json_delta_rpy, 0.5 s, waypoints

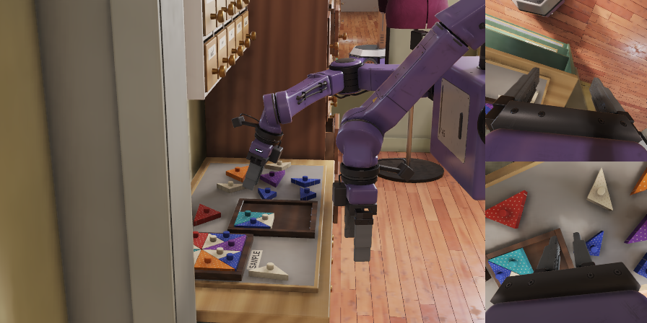R 572 -193 72, 32 -13 -94, -32 -95 3, 28. L 390 309 125, 0 0 -100, 0 100 0, 94. Base. Camera 612 1492 666, -1 -95 -31, -100 2 -2

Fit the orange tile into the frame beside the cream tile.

{"right": {"position": {"x": 34.2, "y": -220.1, "z": -7.0}, "rotation": {"roll": 4.1, "pitch": 8.6, "yaw": 13.0}}, "left": {"position": {"x": -0.1, "y": 0.3, "z": -0.6}}, "base": {"forward": 0.1, "left": 0.0, "turn_left": 0.0}}
